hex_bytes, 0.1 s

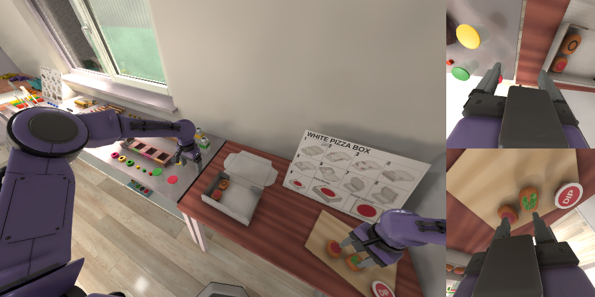R 433 594 129, -6 100 -4, 41 -1 -91, 50. L -148 535 458, 0 100 0, 87 0 -50, 80. Base. Camera 667, 0 68 74, 100 0 0

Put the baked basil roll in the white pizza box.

8008008007F97FB80B7A480080080080080080024F800800800
